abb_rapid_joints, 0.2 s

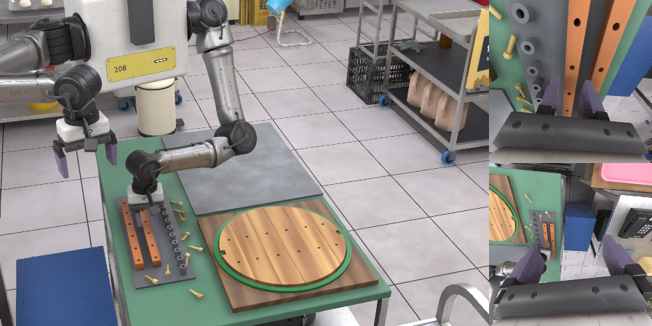R joints 97 55 -87 98 95 -98 44, 533 -320 1281, 0 0 -100, 0 -100 0, 94. L joints 30 3 -79 98 30 -100 63, 286 -98 906, 0 0 -100, -35 -94 0, 34. Torso joints 595. Base. Camera 1705 -666 1982, -73 46 -51, 52 85 1
T_ROB_R: MoveAbsJ [97.3,54.7,-87.1,98.3,95.5,-98.2,44.1], vmax, fine, tool0;
T_ROB_R: g_MoveTo 94.0;
T_ROB_L: MoveAbsJ [29.8,2.9,-79.2,98.1,30.0,-99.9,62.6], vmax, fine, tool0;
T_ROB_L: g_MoveTo 34.0;
Set_torso [594.6];
Set_base [0.0,0.0,0.0];

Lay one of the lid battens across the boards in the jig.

T_ROB_L: MoveAbsJ [27.8,2.9,-78.6,98.3,28.1,-100.1,67.0], vmax, fine, tool0;
Set_base [0.2,-0.1,0.0];
